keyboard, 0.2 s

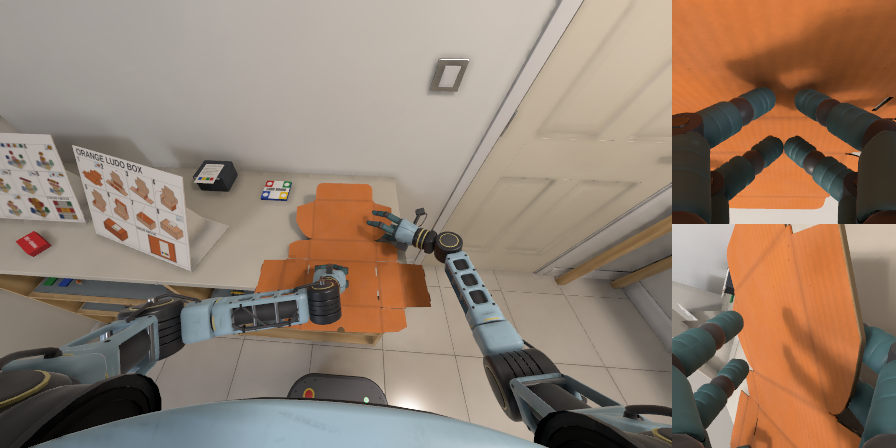R 131 569 453, -76 26 60, 43 88 17, 50, tips 19 -33 131, 19 33 131, -19 36 131, -19 -33 131. L -13 618 301, 5 76 65, -100 0 8, 11, tips 18 14 130, 19 -13 129, -19 -8 129, -19 8 129. Base. Head 4 52. Camera 1446, 0 79 62, 100 0 0

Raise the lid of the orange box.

R> a3 r10 s11 i7 q3 x1 middle 0 -3 -1 L> x3 thumb 0 1 0 index 0 -3 1 middle 0 -4 1 ring 0 3 1
